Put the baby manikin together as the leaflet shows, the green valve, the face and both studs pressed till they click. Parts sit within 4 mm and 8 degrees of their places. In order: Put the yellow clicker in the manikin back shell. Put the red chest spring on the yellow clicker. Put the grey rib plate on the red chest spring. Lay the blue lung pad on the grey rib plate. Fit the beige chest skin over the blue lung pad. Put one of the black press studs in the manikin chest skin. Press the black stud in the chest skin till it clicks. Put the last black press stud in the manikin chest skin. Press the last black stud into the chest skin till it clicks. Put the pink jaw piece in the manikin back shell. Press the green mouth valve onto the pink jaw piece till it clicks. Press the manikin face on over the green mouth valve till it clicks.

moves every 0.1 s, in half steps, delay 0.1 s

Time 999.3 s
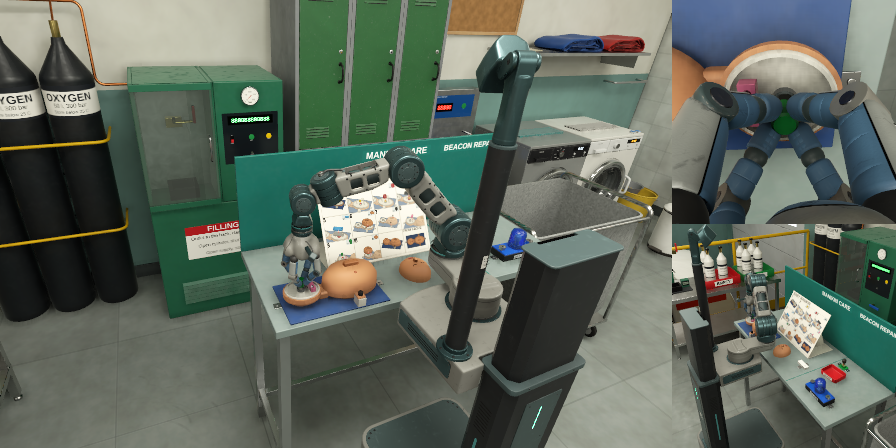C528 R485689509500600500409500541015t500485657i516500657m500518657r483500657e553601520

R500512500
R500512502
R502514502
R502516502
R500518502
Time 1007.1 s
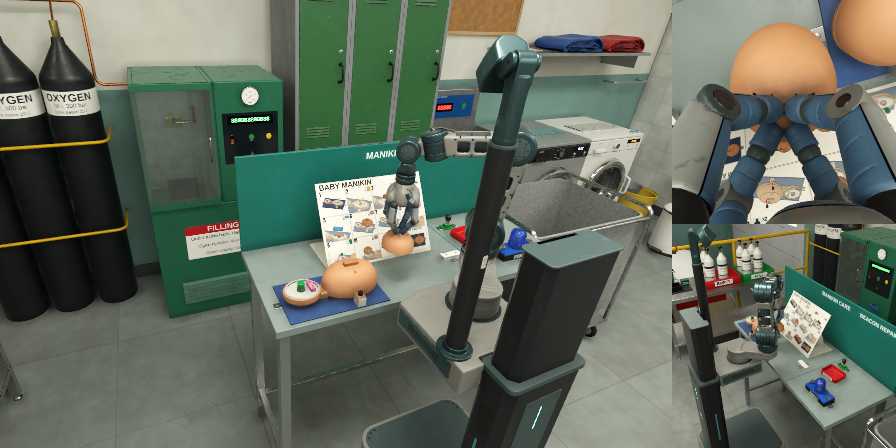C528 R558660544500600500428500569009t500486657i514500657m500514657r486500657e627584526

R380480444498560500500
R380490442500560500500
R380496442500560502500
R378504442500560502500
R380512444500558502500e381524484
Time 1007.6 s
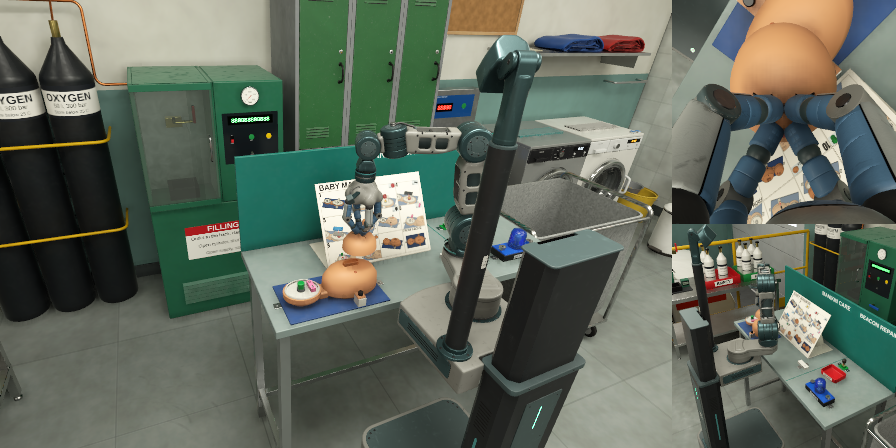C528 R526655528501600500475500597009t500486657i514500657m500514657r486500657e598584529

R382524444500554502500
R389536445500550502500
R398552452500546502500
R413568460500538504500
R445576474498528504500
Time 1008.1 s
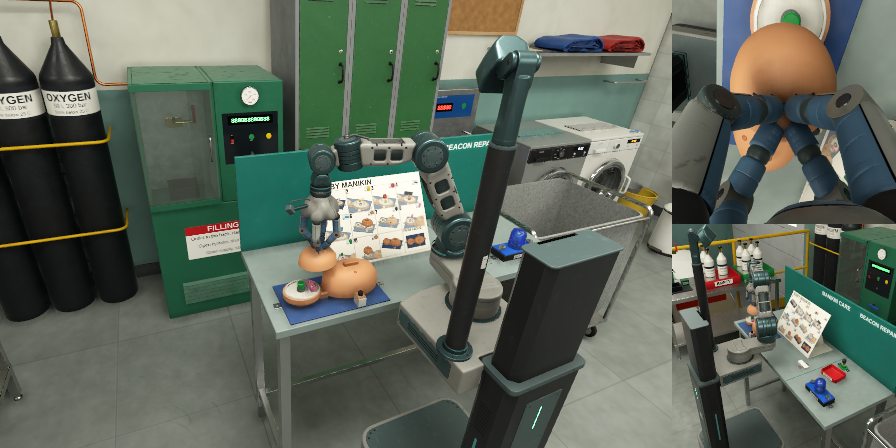C528 R496663514501600500524500597009t500486657i514500657m500514657r486500657e567592524

R472576487498518502500
R492560499500510502500
R498540502
R502520502
hold
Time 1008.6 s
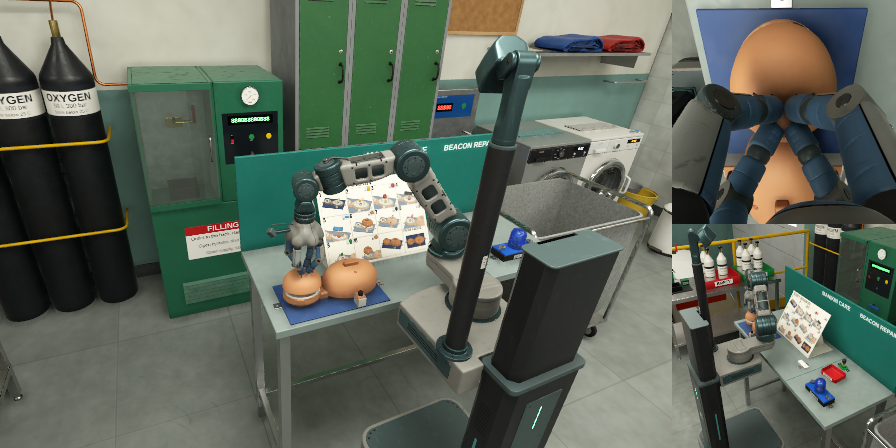C528 R487680510500600500538500592009t500486657i514500657m500514657r486500657e557597521

hold
hold
R500500498
R500502496
R500504496
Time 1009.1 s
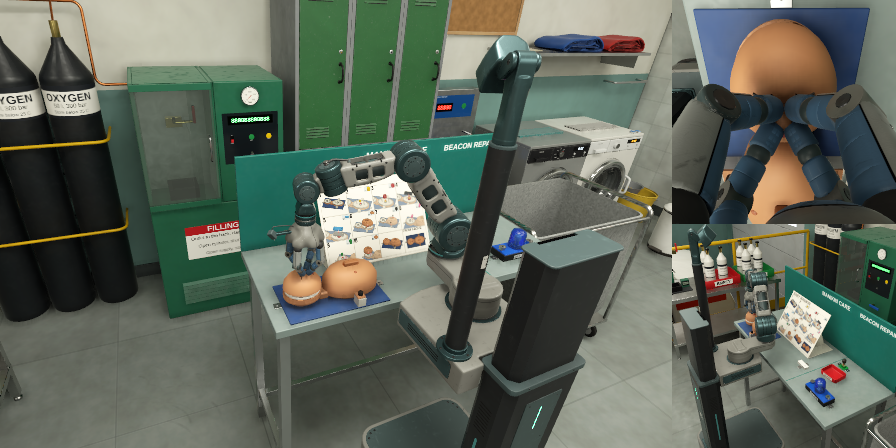C528 R488681510500600500538500592009t500486657i514500657m500514657r486500657e557597521

R502508498
R502510500t500518490m500470480
R500512502
R500512500
R500512500
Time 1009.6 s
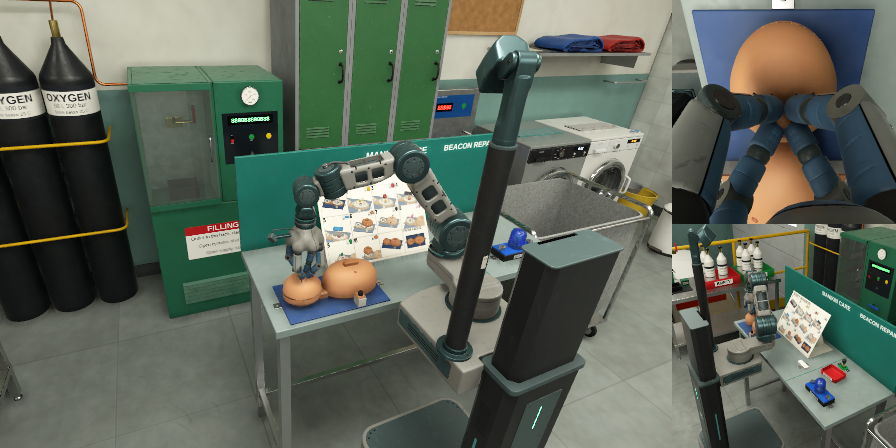C528 R488683510500600500538500592009t500486657i514500657m500514657r486500657e557598521

R500510500
R500516500
R500520500
R500524500t500519489m500471481
R500528500
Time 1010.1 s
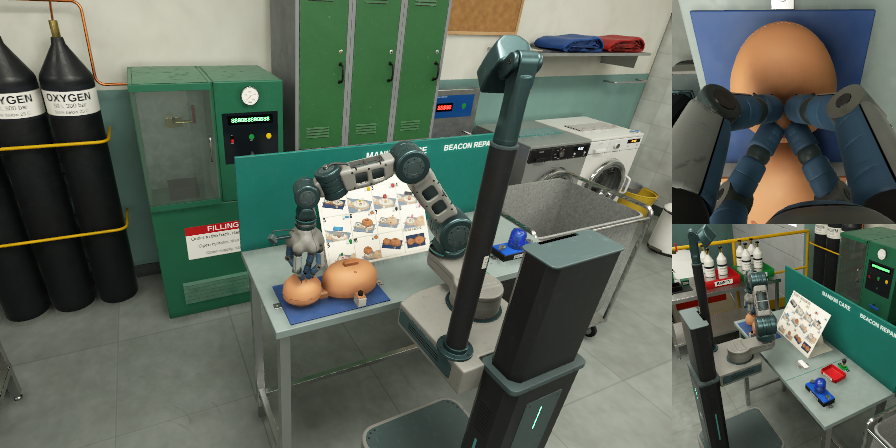C528 R488684510499600500538500592009t500486657i514500657m500514657r486500657e556598521

R500532500e494514501
R498502500
hold
hold
hold
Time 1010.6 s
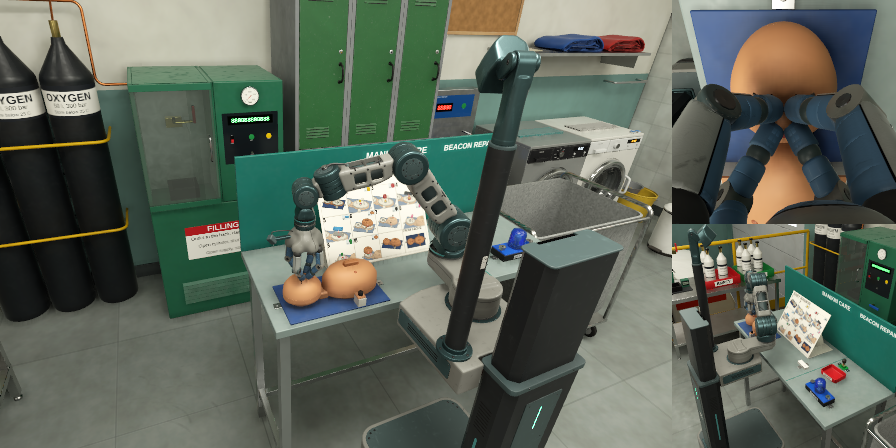C528 R488684510500600500538500592009t500486657i514500657m500514657r486500657e556599521

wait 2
R500504502t500515492i477500486m500476486r523500486
Rt500506497i491500495m500491495r509500495
Rt500499500i501500500m500501500r499500500
R500500500t500497500i503500500m500503500r497500500
R500492500t500495500i505500500m500505500r495500500
R500480500t500484500i516500500m500516500r484500500
R500462500t500474500i526500500m500527500r474500500
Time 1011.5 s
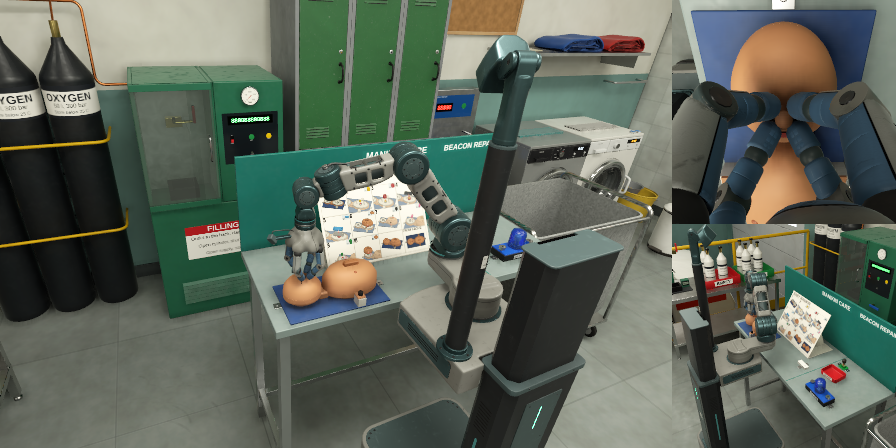C528 R488683510500600500538500592016t500482657i518500657m500517657r483500657e556598521

R500448500t500478500i523500500m500524500r477500500
R502428496
R503412490
R502412484m500502500
R502424480
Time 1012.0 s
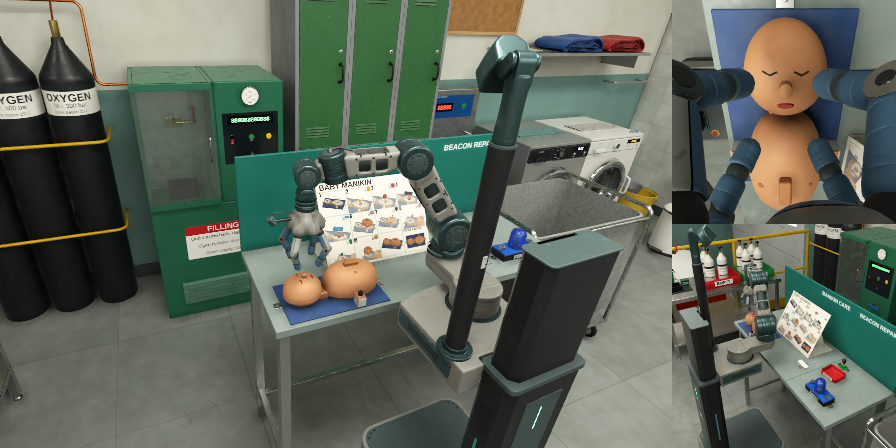C528 R488667509499600500538500592069t500456657i544500658m500544658r456500657e559594521

R500446482
R501466490
R502484496
hold
hold
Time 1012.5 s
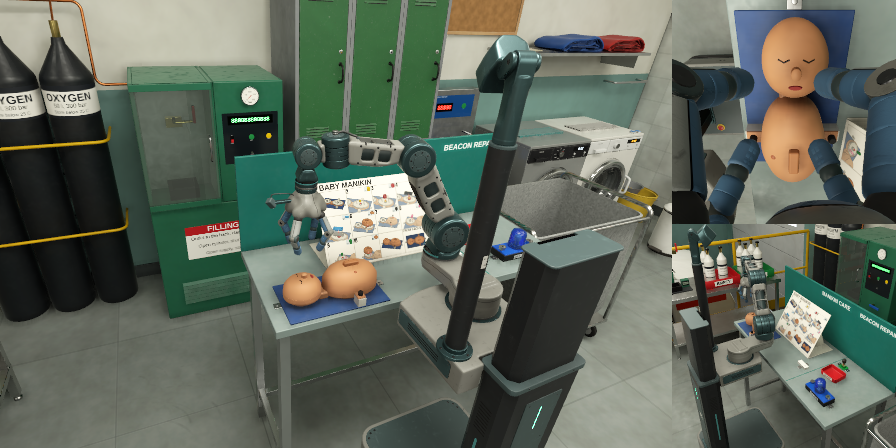C528 R488654505500600500538500592070t500456657i544500658m500545658r456500657e559592519

hold
hold
hold
hold
hold
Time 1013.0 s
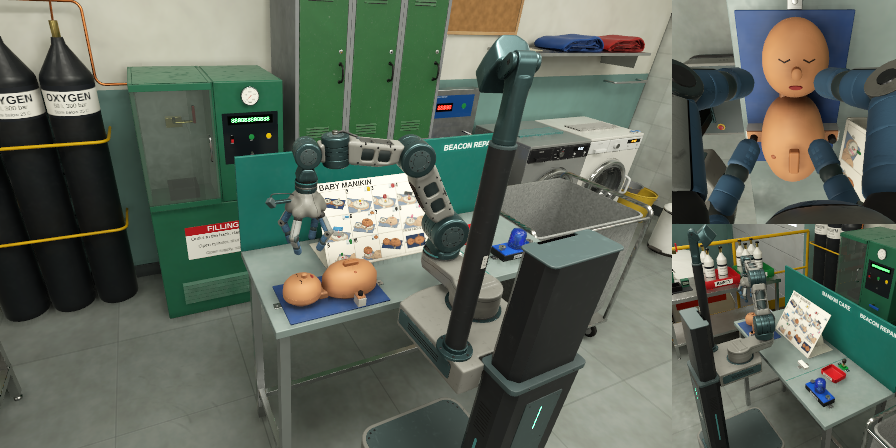C528 R488654505500600500538500592070t500456657i544500658m500545658r456500657e559593519

hold
hold
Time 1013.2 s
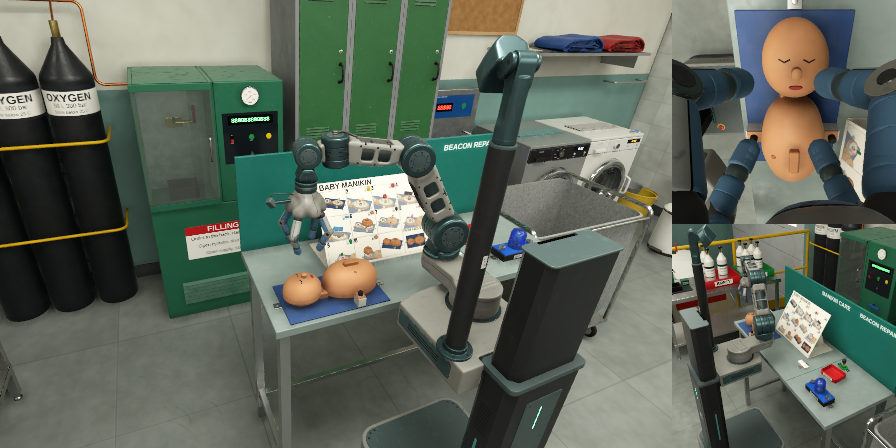C528 R488654505500600500538500592070t500456657i544500658m500545658r456500657e559593519

hold
hold
hold
hold
hold
hold
hold
hold
hold
hold
hold
hold
hold
hold
hold
hold
hold
hold
hold
hold
hold
hold
hold
hold
hold
hold
hold
hold
R500500500
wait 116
done
